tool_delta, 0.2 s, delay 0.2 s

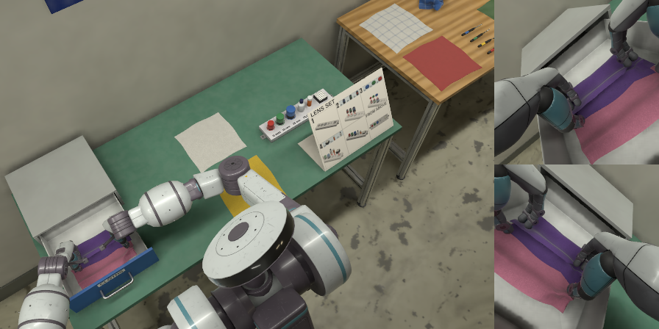R -583 1683 720, 8 99 -11, -67 14 73, 46, tips 22 25 154, 30 91 154, 5 92 154. L -745 1686 626, 3 100 -5, 41 -6 -91, 23, tips 22 -35 153, 30 -79 155, 6 -78 155. Base. Camera 1742, -4 85 53, 100 5 0

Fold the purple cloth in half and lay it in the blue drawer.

R500500500500500500499t500500500i500500500m500500500 L499495501506499500485t499493500i500508500m500510500 B500500500
